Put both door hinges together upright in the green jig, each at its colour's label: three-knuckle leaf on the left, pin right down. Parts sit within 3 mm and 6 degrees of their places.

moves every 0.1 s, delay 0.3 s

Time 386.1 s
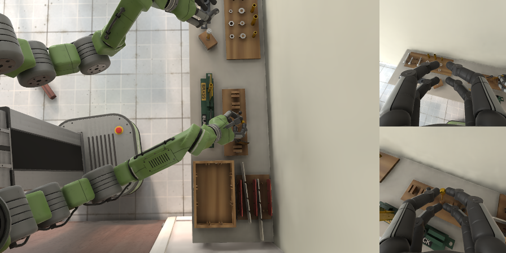C582 R540789291560575528542500409010t518487647i518513648m482506648r482492647e432755243 L515734369571569515521501402011t518513646i518486647m482486646r482514646e423750341

Rr500515492
R499495499i500481491
R499487499t500512494
R499478499
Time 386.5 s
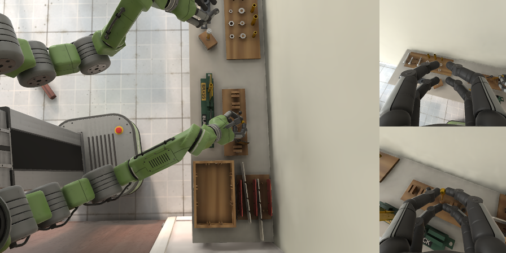C582 R540789291560575528542500409007t518490647i518512647m482505646r482494646e432755243 L515734369571569515521501402011t518513646i518486647m482486646r482514646e423750341

R499471500
R497472499
R493478497
R491487495
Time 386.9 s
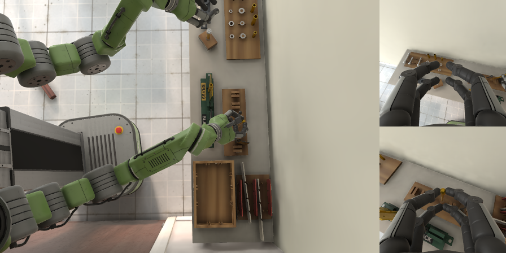C582 R540781291561575528542500409006t518490647i518512647m482505646r482494646e433753243 L515734369571569515521501402011t518513646i518486647m482486646r482514646e423750341

R491495495
hold
R497500498
hold
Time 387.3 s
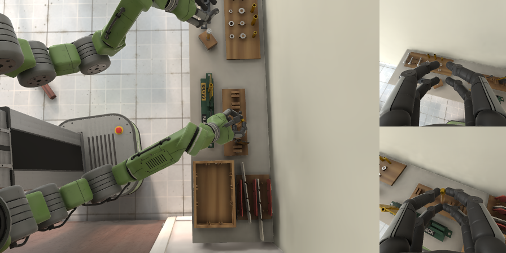C582 R537775290561574528542500409006t518490647i518512647m482505646r482494646e432753243 L515734369571569515521501402011t518513646i518486647m482486646r482514646e423750341

hold
hold
R497492502
R494483506500499499500
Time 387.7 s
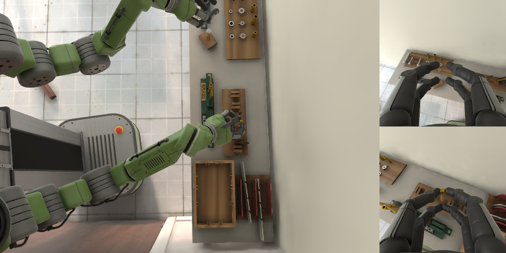C582 R536775290560575528542500409006t518490647i518512647m482505646r482494646e431753242 L515734369571569515521501402011t518513646i518486647m482486646r482514646e423750341

R490474512
R486472518500500499500
R482479525
R478490530499500500500
R476497533
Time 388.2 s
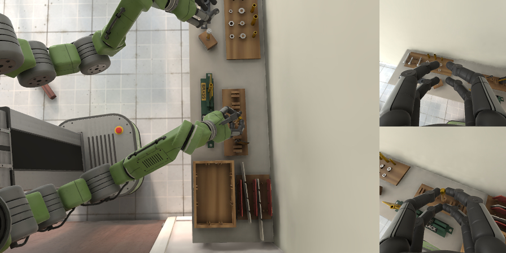C582 R534768293561574528543499410006t518490647i518512647m482505646r482494646e431751245 L515734369571569515521501402011t518513646i518486647m482486646r482514646e423750341

R475499535
R475499535500500499500
R475499534
R477499530
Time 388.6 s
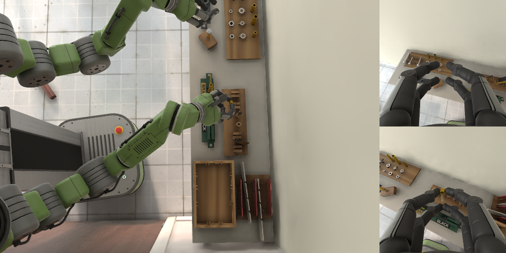C582 R525764307561574527543498410006t518490647i518512647m482505646r482494646e428750250 L515734369571569515521501402011t518513646i518486647m482486646r482514646e423750341

R481499525
R486499518499499499500
R490499512
R494499506
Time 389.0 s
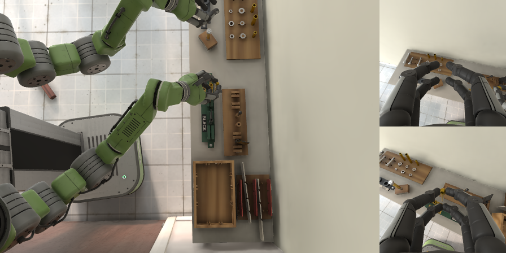C582 R515764321562573527542497409006t518490647i518512647m482505646r482494646e425749256 L515734369571569515521501402011t518513646i518486647m482486646r482514646e423750341

R497499502
hold
hold
hold
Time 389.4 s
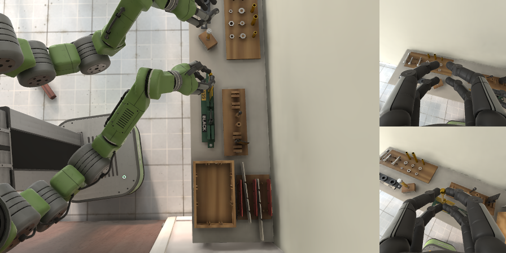C582 R512764326563573527543496410006t518490647i518512647m482505646r482494646e424749257 L515734369571569515521501402011t518513646i518486647m482486646r482514646e423750341

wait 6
R501499497t500520490i500470484m500475485r500524486
R503500496t500529482i500458471m500463472r500536473
R504500495t500531480i500456468m500461469r500538470
R504500495r500538470
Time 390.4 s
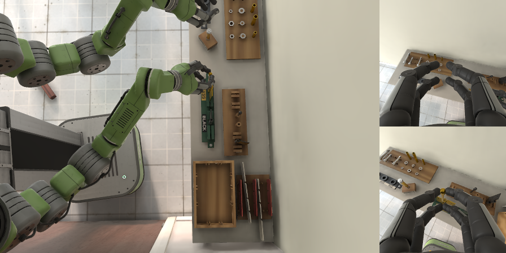C582 R512764326563573527543496410006t518490647i518512647m482505646r482494646e425749257 L515734369571569515521501402011t518513646i518486647m482486646r482514646e423750341

R502501497
R500502498500501500500r500538471
R499504499
R498506499
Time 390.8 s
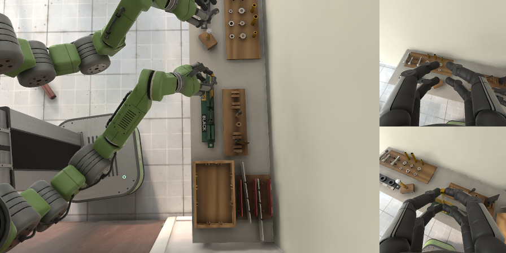C582 R514764325563573527543496410005t518491646i518511647m482504645r482495645e425749257 L515734369571569515521501402011t518513646i518486647m482486646r482514646e423750341

R498505499
R499504499
hold
hold
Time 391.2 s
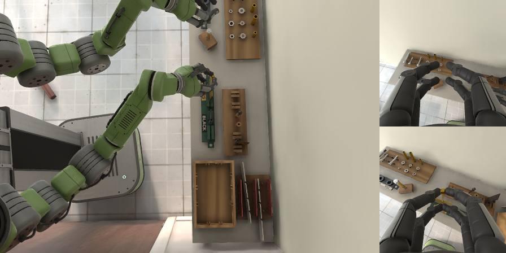C582 R514766325563573526542496409005t518491646i518511647m482504645r482495645e425750257 L515734369571569515521501402011t518513646i518486647m482486646r482514646e423750341

hold
R499503499
R499504499
R500504498
R500505498t500523487i500465479m500469479r500530480
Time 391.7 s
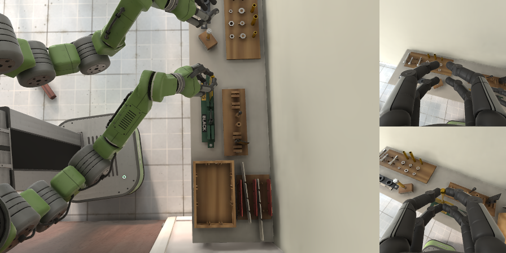C582 R514766325563573526542496409005t518491646i518511647m482504645r482495645e425750256 L515734369571569515521501402011t518513646i518486647m482486646r482514646e423750341

Rt500508497i500487495m500488495r500511495
Rt500499500i500500501m500501500r500499500
Rt500499500i500501500
Rt500499500i500501500m500502500r500499500
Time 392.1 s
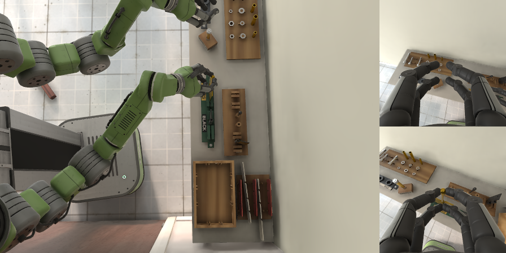C582 R514767325563573527542496409005t518491646i518512647m482504645r482494645e425750256 L514734369571568515521501402011t518513646i518486647m482486646r482514646e423750341

Rt500498499i500502499m500502499r500499499
Rt500495500i500505499m500506500r500494500
Rt500492500i500506499m500510500r500492500
Rt500495500i500503500r500492501
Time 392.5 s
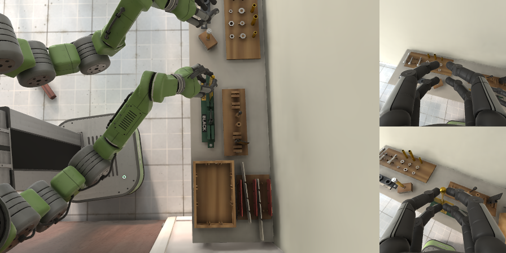C582 R514768325563573526542496410010t519488647i518514648m482507646r482492646e425750256 L515735369571569515521501402011t518513646i518486647m482486646r482514646e423750341

Rt500498500m500507501
R499497499501500499500t500501500r500497501
R499491499503500495500
R499483499505500491500t500502500i500497500m500498500r500502500
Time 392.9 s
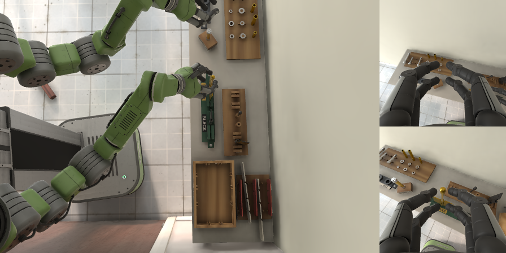C582 R514768325563573526542496410022t519481646i518519647m482515646r482485646e425750256 L515734369571569515521501402011t518513646i518486647m482486646r482514646e423750341

R498476499507501487500t500504500i500494500m500495500r500505500
R499474499509501484500t500504500
R503480499510501483500t500504500i500494500m500495500r500505500
R508488499509502483500t500504500i500494500m500495500r500505500
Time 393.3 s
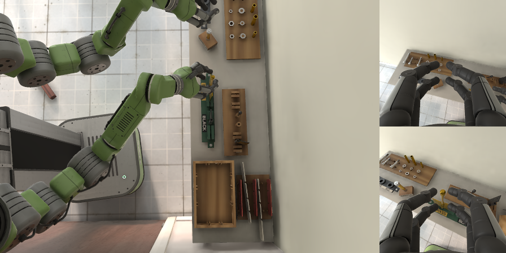C582 R514763325569566530542497409019t519483646i518517647m482517647r482484646e421752254 L515735369571569515521501402011t518513646i518486647m482486646r482514646e423750341

R509496499508502485500t500504500i500494500m500495500r500505500
R506500499507501488500t500504500i500494500m500495500r500505500
R503502499504500492500t500504500i500495499m500495500r500505500
R500504499t500504500m500495500r500504500
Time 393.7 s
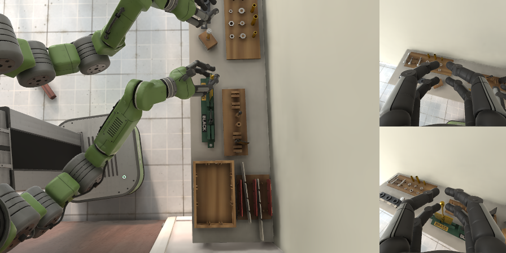C582 R517755325583543535539499408006t519488646i518510647m482511647r482490647e416757249 L514734369571569515521501402011t518513646i518486647m482486646r482514646e423750341

R499507499t500504500i500498500
R499508499t500503498i500494497m500494497r500506497
R499509499t500506497i500489495m500489495r500511495
R500511499t500504498i500492497m500493497r500507497
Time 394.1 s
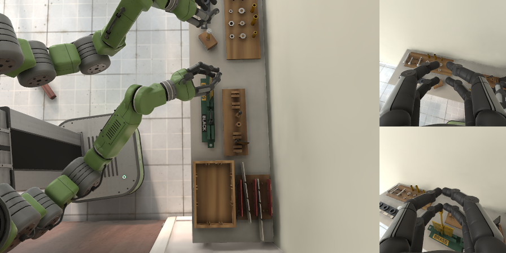C582 R518757325587534537539500408000t519492647i518506647m482507647r482493647e415759247 L515734369571569515521501402011t518513646i518486647m482486646r482514646e423750341

R502510499 L500500499
R504508499t500503499i500494498
R505506498r500505498
R505505498m500494497
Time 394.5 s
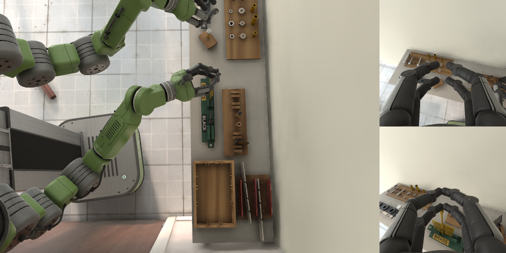C582 R518758325587533537539500408000t519493646i518505647m482506647r482495646e415760247 L514734369571568515521501402011t518513646i518486647m482486646r482514646e423750341

R504504498
R502504498
Ri500495498
hold
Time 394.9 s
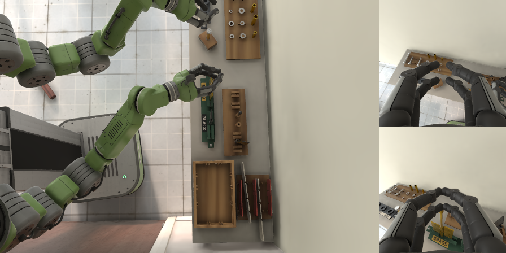C582 R521759325587533537539500408000t519492646i518505647m482507647r482495646e416759248 L514735369571569515521501402011t518513646i518486647m482486646r482514646e423750341

Rr500504498
Rm500495498
R500505499
R500506499t500503498
R500509498
R500510498t500502498
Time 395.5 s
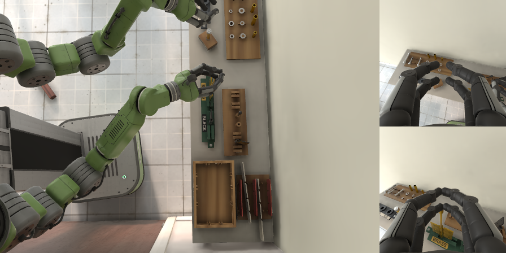C582 R521759325587533537539500408000t519492646i518505647m482507647r482494646e416759248 L514734369571569515521501402011t518513646i518486647m482486646r482514646e423750341

R500512498
Ri500496498
Rt500503499m500496497r500503498
hold
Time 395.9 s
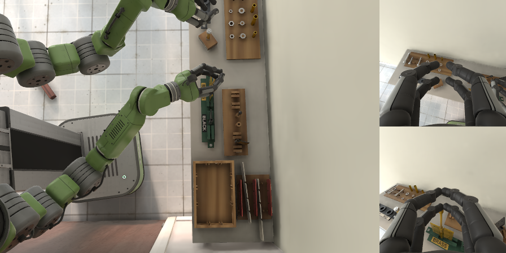C582 R521760325587533537539500408000t519492646i518505647m482507647r482495646e416760248 L514734369571568515521501402011t518513646i518486647m482486646r482514646e423750341

Rm500496498
Rr500503499
R499506498
R498507498
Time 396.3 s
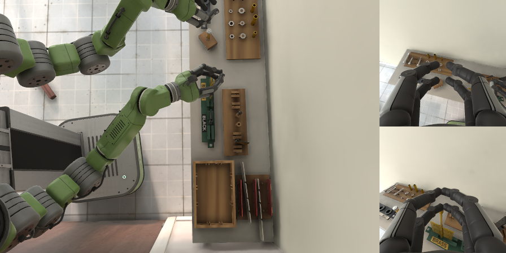C582 R522761325587533537539500408000t519492646i518504647m482507646r482494645e416760248 L515735369571569515521501402011t518513646i518486647m482486646r482514646e423750341

R497509498
R495509499
R494509499m500496498
R494509498r500503499
R495509498
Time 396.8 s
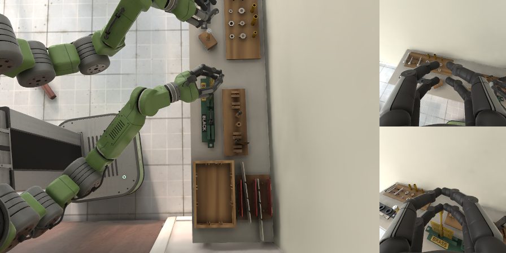C582 R521762325587533537539500408000t519492646i518505647m482507646r482494645e415760247 L514734369571568515521501402011t518513646i518486647m482486646r482514646e423750341

R496508498
Rt500502499
hold
hold
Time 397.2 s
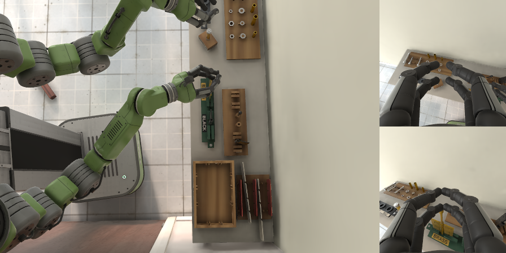C582 R519764325587533537539500408000t519492646i518505647m482507646r482494645e414761246 L514734369571568515521501402011t518513646i518486647m482486646r482514646e423750341

R499509499r500502499
R499515499m500497499
R499522499
R499526498
R499528498
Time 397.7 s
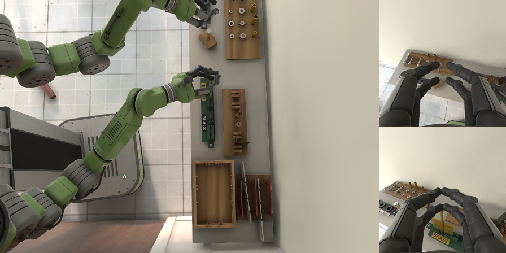C582 R518765325587533537539500408000t519491646i518504646m482507646r482494645e414761246 L514734369571568515521501402011t518513646i518486647m482486646r482514646e423750341

R500527498i500497498
R500525499
R499523498
R499517498
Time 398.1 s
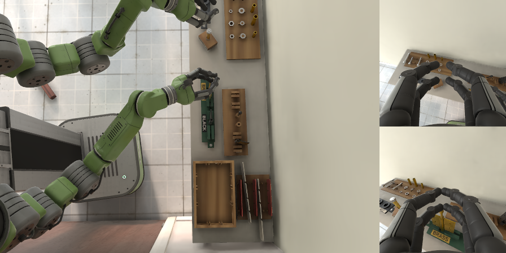C582 R518774326587533537539500408000t519491646i518504646m482507646r482494645e413762245 L514734369571568515521501402011t518513646i518486647m482486646r482514646e423750341

R499512498
R499509498
hold
Rm500497498
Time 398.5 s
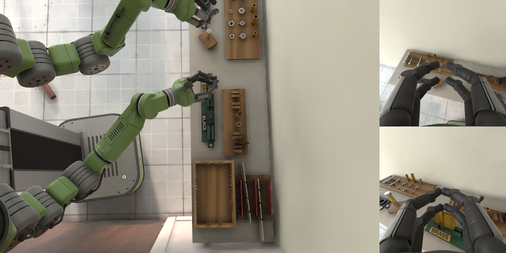C582 R519779326587533537539500408000t519492646i518505646m482507646r482494645e413763245 L514734369571568515521501402011t518513646i518486647m482486646r482514646e423750341

hold
L500500498
R499505498 L502500494500501500500
R499502498 L504499488500502500500
R499497498 L507499478500504499500
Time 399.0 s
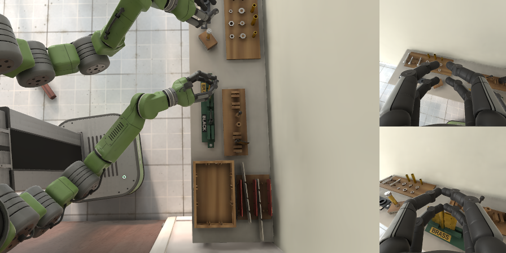C582 R518779326587533537539500408000t519492646i518505646m482508646r482495644e413763245 L514734369571568515521501402011t518513646i518486647m482486646r482514646e423750340

R499492497 L510499468500505499500
R500487493500500502500 L511499462500505500500
R501481486499501503500 L512499459500506500500
R502472475498501504500t500498501i500502501m500505501r500494502 L512499459500506500500
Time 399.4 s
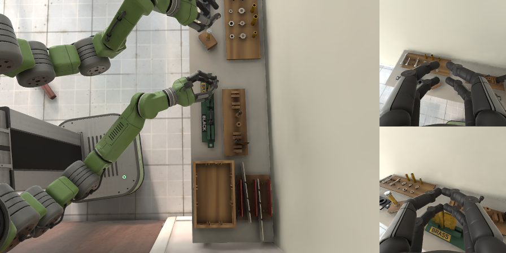C582 R518779326587534537539500408000t519492646i518505646m482508646r482494645e413763245 L517735362572568512516500401011t518513646i518486647m482486646r482514646e424750337

R503466466498501505500t500501501m500502501r500497502 L512499459500506499500
R504467461498502505500r500498501e500497491 L513499459500505499500
R505472459498502505500t500503500i500499500r500501500e501498492 L513500459500505500500
R506482458498501506500t500503500m500498500r500502500e501498491 L513503459500506500500
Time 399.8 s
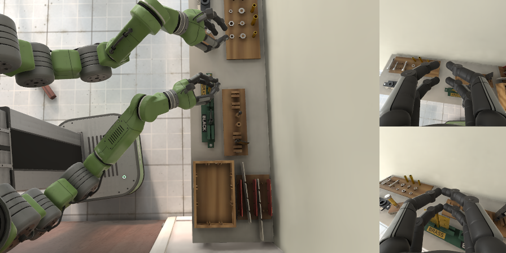C582 R519769318585539535538500408000t519491646i518506646m482509646r482492646e412761242 L523734345573568506508500400011t518513646i518486647m482486646r482514646e426749331

R506491458498501506500m500497500r500503500e501498490 L513508460500506499500
R505497458498502506500m500497500 L512517460499505499500
R505499458498502505500t500502499i500497499m500500499r500500499 L512526460499505500500
R505499459498502505500t500506497i500491496m500495497r500506497 L512532460500506500500
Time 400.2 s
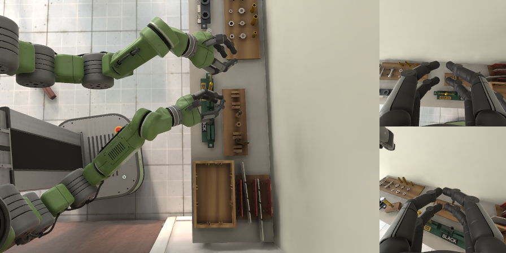C582 R521760300582547533537501407000t519493647i518507647m482509647r482492647e412761238 L529736327573568501500501400011t518513646i518486647m482486646r482514646e429749325

R505499459498502505500t500505498i500493497m500496498r500504498 L512533461500506499500
R505499458498502506500 L512533461500506499500
R505499459497501506500t500504498 L513533461500506499500
R505499459497501506500 L513533461500506499500
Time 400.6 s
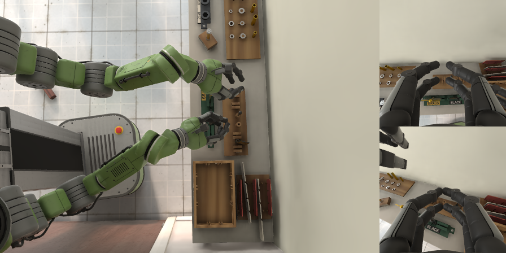C582 R524759282579554530535501406000t519494647i518506647m482507646r482494646e412760234 L534747310573568495493500400011t518513646i518486647m482486646r482514646e427752319

R505499459498502505500 L512534461499505499500
R505499459498502505500 L512534461499505499500
R504499459498501506500 L512533463500506499500
R505499459497501506500t500503499 L510532469500505499500
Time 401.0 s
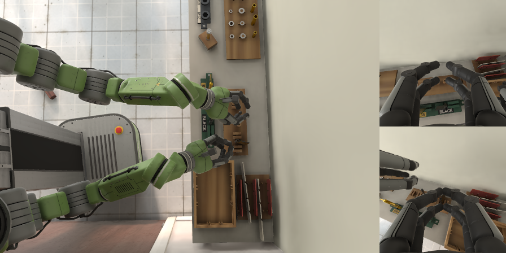C582 R526760264574561527533501406000t519494647i518506647m482507646r482494646e414758231 L540762293573568489484501401011t518513646i518486647m482486646r482514646e427754314

R505499459497502505500t500503499i500495498r500504499 L507531478500504500500
R505498462498502505500t500503498 L503526489499503500500
R504499465498502505500e517496492 L500520496e500501501
R502499474498501505500 L499514500e499504501
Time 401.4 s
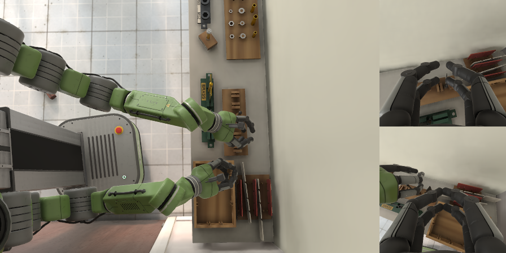C582 R528760246569568523531501405000t519494647i518506647m482507646r482494646e418755228 L545777278572567484477501403011t518513646i518486647m482486646r482514646e429754310

R501498484498501504500 L499508501
R500498493 L499503502
hold
hold
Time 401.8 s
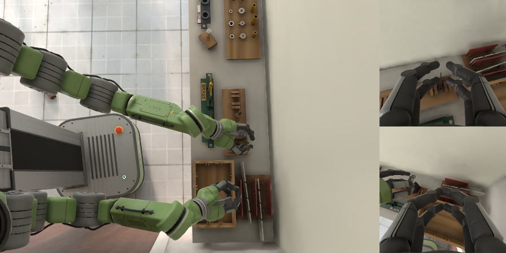C582 R530760233565573521530501404000t519494646i518506647m482507646r482494646e424754225 L546785275572567482475500403011t518513646i518486647m482486646r482514646e428755310

Rt500503498
hold
hold
R499500501t500503499i500496498 L499500501
R499500502 L499500503
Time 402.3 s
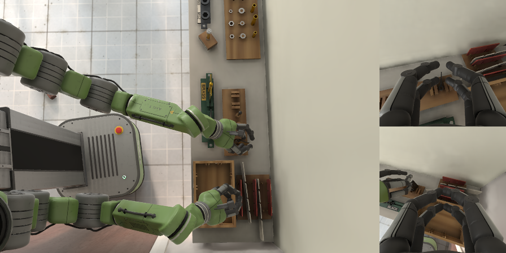C582 R530760231564574520529500404000t519493646i518506647m482507646r482494646e424754225 L546785276572567482475500403011t518513646i518486647m482486646r482514646e428755311

hold
hold
hold
L498500502
L498503503
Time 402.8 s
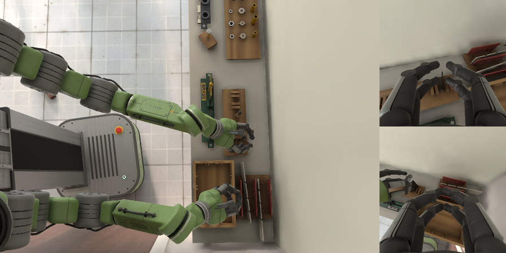C582 R530760232564574520529500404000t519493646i518506647m482507646r482494646e424754225 L546786276572567482475500403011t518513646i518486647m482486646r482514646e428755311

Rt500502498 L499512503
L499520502
L499524501500500499500
Rt500503499 L499523500
L498518500
